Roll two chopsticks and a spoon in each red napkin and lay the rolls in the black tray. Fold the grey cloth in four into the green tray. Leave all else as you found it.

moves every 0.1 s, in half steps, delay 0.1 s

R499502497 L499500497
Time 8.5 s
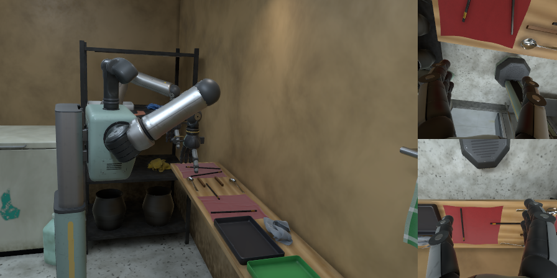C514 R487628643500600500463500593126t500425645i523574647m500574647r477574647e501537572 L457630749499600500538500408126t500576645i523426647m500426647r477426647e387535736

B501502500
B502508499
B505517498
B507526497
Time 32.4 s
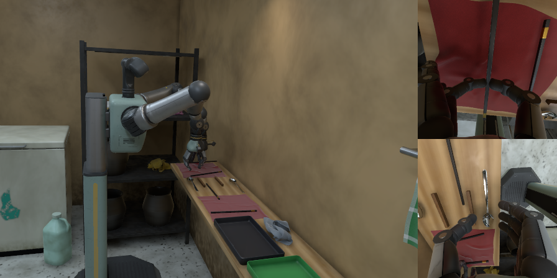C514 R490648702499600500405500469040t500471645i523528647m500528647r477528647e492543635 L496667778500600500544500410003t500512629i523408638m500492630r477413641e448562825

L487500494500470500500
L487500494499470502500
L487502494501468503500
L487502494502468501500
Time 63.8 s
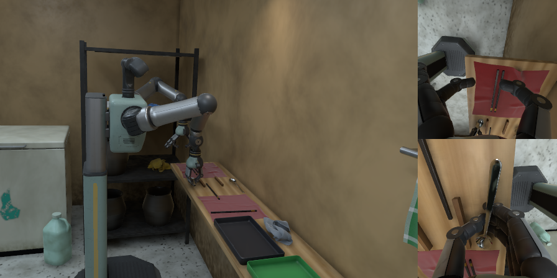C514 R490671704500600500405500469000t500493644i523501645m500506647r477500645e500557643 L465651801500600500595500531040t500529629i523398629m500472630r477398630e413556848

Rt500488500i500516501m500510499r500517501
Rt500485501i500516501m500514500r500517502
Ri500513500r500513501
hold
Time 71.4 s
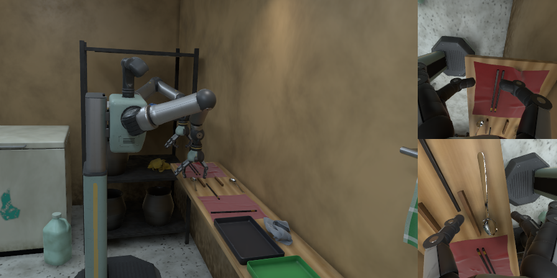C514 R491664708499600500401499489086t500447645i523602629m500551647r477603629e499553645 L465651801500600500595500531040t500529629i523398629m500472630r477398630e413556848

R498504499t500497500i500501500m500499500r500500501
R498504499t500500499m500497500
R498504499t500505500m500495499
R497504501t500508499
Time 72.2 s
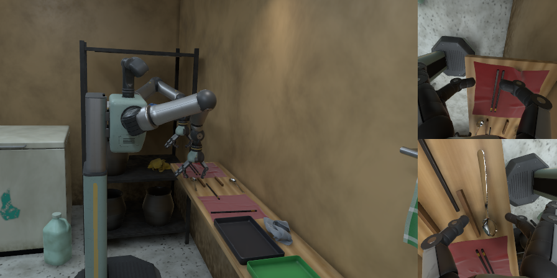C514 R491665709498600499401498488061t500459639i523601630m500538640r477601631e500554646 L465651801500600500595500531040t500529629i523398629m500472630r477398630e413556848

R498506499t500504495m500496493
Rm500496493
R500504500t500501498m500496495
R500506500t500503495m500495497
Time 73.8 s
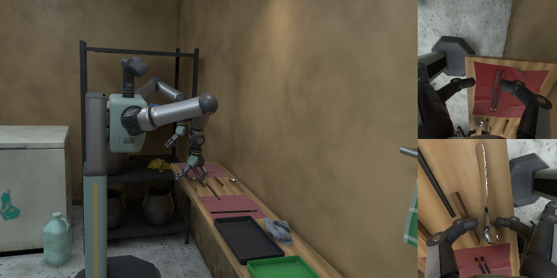C514 R491672709497600499401497488027t500476629i523601631m500521631r477601631e501558648 L465651801500600500595500531040t500529629i523398629m500472630r477398630e413556848

R498512499t500504500
R498508499t500501499i500501499m500497499r500501499
Rm500499500r500502498
hold
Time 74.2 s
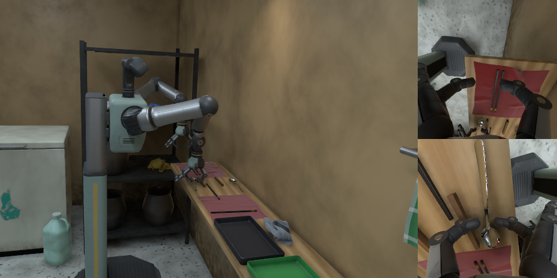C514 R491673709496600499401496488021t500479629i523601631m500518630r477600631e502560648 L465651801500600500595500531040t500529629i523398629m500472630r477398630e413556848

Rt500502499i500501499m500497499r500501499
Rt500501500i500502498m500501500r500502498
R498502499t500502501i500503497r500503497
hold
R498504499m500500501
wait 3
Rt500502500i500502498m500498500r500503498
Rt500505500m500495500
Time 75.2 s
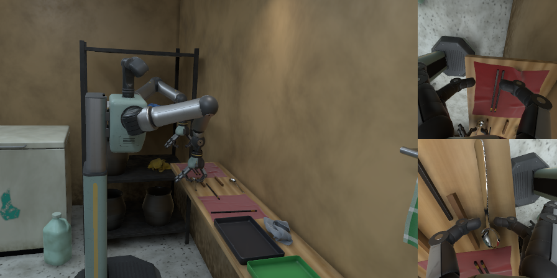C514 R491674709497600499401497488019t500480629i523600632m500517631r477601631e502560648 L465651801500600500595500531040t500529629i523398629m500472630r477398630e413556848

Rm500495500
Rt500505500i500503497m500495500
Rt500504500m500494500
Rt500504500m500495500
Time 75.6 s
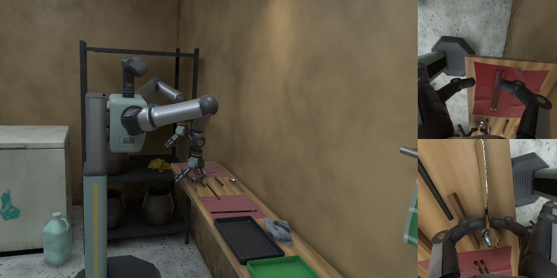C514 R491674709497600499401497488008t500485629i523599632m500511631r477602629e502560648 L465651801500600500595500531040t500529629i523398629m500472630r477398630e413556848

Rt500504500m500494500
Rt500504499m500495499
Rt500502499m500499499
Rt500501498i500503497m500497497r500499501
Rt500502498i500499500m500494496r500494505
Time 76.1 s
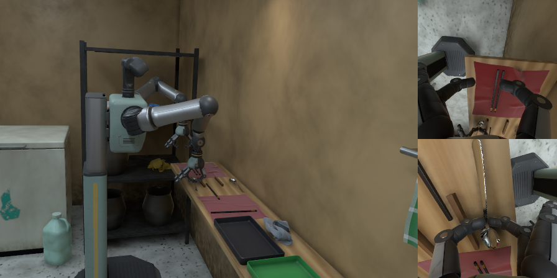C514 R491674709496600499401496488002t500488629i523599632m500508631r477602629e502560648 L465651801500600500595500531040t500529629i523398629m500472630r477398630e413556848

Ri500496503
Rt500503498i500495504m500494497r500494505
Ri500496503r500494505
Rm500495498r500493505
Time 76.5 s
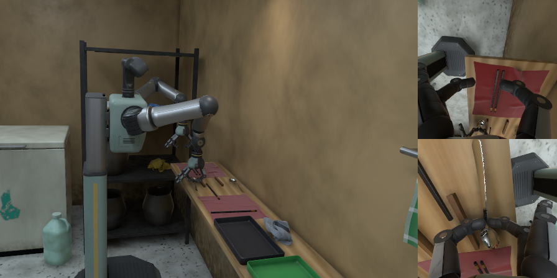C514 R491674709496600499401496488000t500488629i523592638m500506630r477597634e502560648 L465651801500600500595500531040t500529629i523398629m500472630r477398630e413556848

Rm500496498r500493505
Rt500502499i500502499
R498500499
R498498499
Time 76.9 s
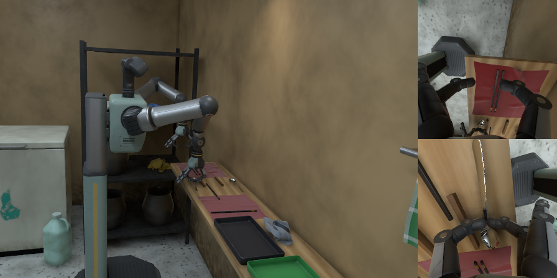C514 R491674709496600499401496488000t500489628i523590640m500506630r477590639e502560648 L465651801500600500595500531040t500529629i523398629m500472630r477398630e413556848

R498494499
R499488497
R499484497
R498484499
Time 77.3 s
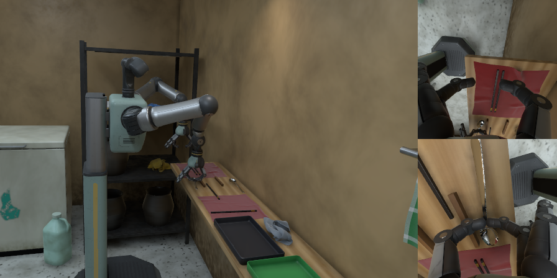C514 R491672709496600499401496488000t500489628i523592638m500505629r477589640e502559648 L465651801500600500595500531040t500529629i523398629m500472630r477398630e413556848

R500486500
R500488500
R498490499
hold
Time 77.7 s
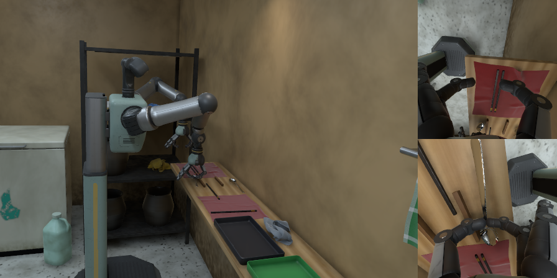C514 R491669709496600499401496488000t500489628i523592638m500505629r477589640e501557647 L465651801500600500595500531040t500529629i523398629m500472630r477398630e413556848

hold
hold
R498496508500498500500 L497502501
R499492517501496498500e497486521
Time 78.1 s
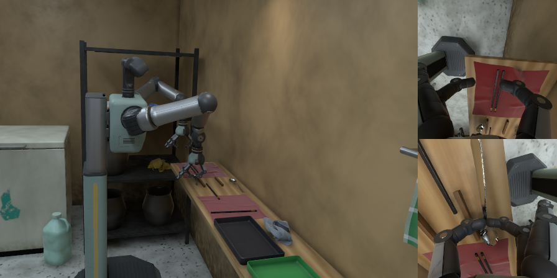C514 R491668709496600499401496488000t500489628i523592638m500505629r477589640e501557647 L465651801500600500595500531040t500529629i523398629m500472630r477398630e413556848

R500488524 L496502503
R500488529501496498500 L496502505
R499488530502494496500 L496502505
R499488535500494496500 L496502503
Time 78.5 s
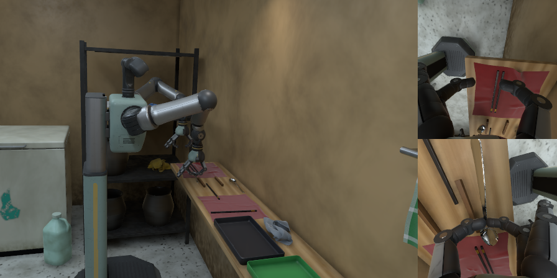C514 R491665715498600500401498485000t500489628i523592638m500505629r477589640e500554653 L464651802500600500595500531040t500529629i523398629m500472630r477398630e412557848

R500492538501496498500 L494502504
R499496539501496498500 L494502504
R496498540501494498500 L496502505
R497500545501494498500 L496504505
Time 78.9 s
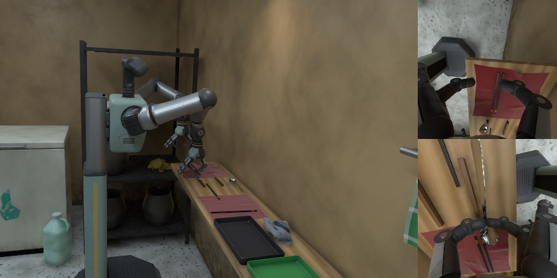C514 R491663724500600500402500481000t500489628i523592638m500505629r477589640e500553661 L464651803500600500595500531040t500529629i523398629m500472630r477398630e411557849

R498502550502494496500 L494504504
R498502556502494496500e492498554 L494502504
R499500559501494498500e491500557 L495502506
R497500563501494498500e490502559 L495502506
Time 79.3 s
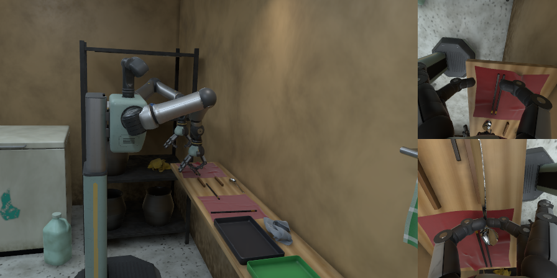C514 R491663734501600500403501477000t500489628i523592638m500505629r477589640e499553670 L463652804500600500595500531040t500529629i523398629m500472630r477398630e410558849

R494500564501494498500e488502558 L496502505
R495502562501496498500e484502557 L496504505
R495502562501496498500e483504554 L494504504
R494500559501496498500 L494502504
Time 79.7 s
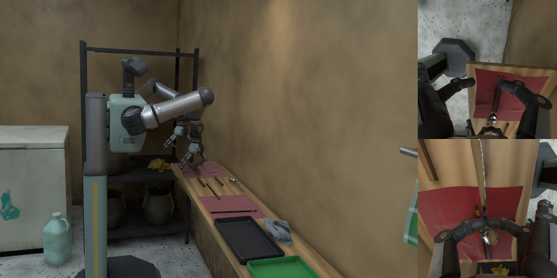C514 R490663748502600500404502473000t500489628i523592638m500505629r477589640e497554683 L462652806500600500595500531040t500529629i523398629m500472630r477398630e408559850

R494500555501496498500 L496502505
R494502550503496499500 L496502505
R494500546 L494502504
R493500539501498498500 L494502504
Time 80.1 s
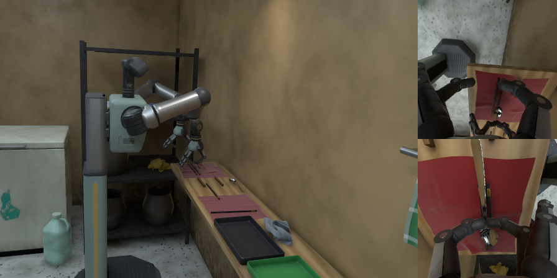C514 R489663763503600501405503470000t500489628i523592638m500505629r477589640e492556696 L461653807500600500595500531040t500529629i523398629m500472630r477398630e406560851

R493504530t500503499m500497500 L496502503
R492506527 L496502503
R492510523 L495502502
R492512521t500504498 L495502502
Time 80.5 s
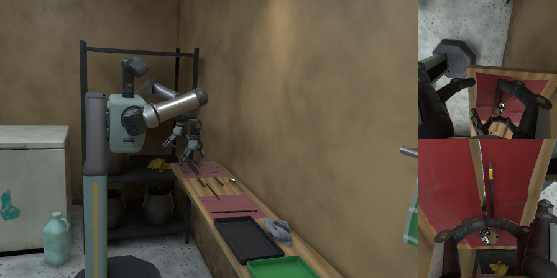C514 R488664769503600501405503469000t500489629i523592638m500505630r477589640e490558701 L460653809500600500595500531040t500529629i523398629m500472630r477398630e405560851

R492514521 L495502502
R493514519m500496498 L496502503
R493514514 L497502501
R495510511 L497502501
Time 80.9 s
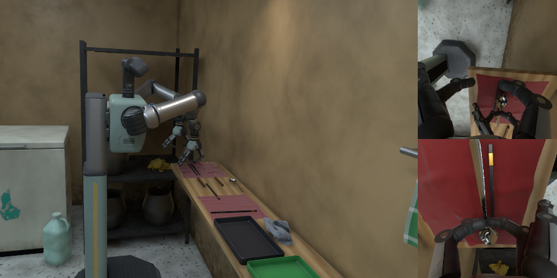C514 R486666774503600501405503469000t500489629i523592638m500505631r477589640e488561706 L459653810500600500595500531040t500529629i523398629m500472630r477398630e404561852

R497506505
hold
hold
hold
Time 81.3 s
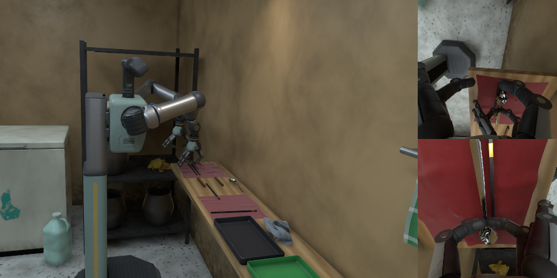C514 R486668776503600501405504469000t500489629i523592638m500505631r477589640e487562708 L459653810500600500595500531040t500529629i523398629m500472630r477398630e404561852

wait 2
L500500496
R499498497
hold
R499500497
hold
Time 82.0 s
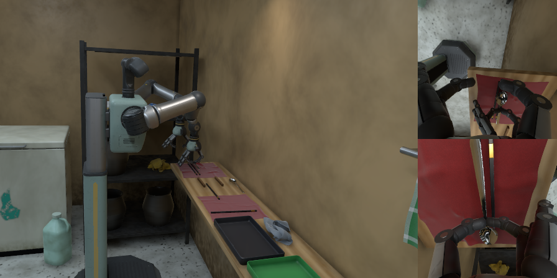C514 R486668776503600501405504469000t500489629i523592638m500505631r477589640e487562708 L459653810500600500595500531040t500529629i523398629m500472630r477398630e404561852

R499502497
R497504496
R497508496500502500500
R497510496
R497512496500502500500
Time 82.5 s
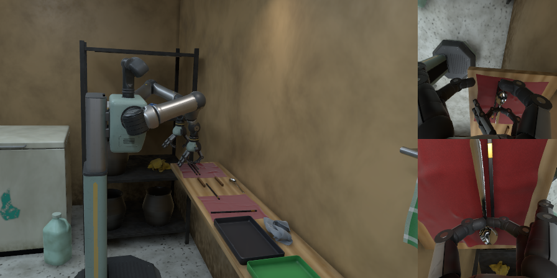C514 R486669776503600501405503470000t500489629i523592638m500505631r477589640e487563708 L459653810500600500595500531040t500529629i523398629m500472630r477398630e404561852

R495512497500504500500
R495512497
R495510496500502500500
R497508496
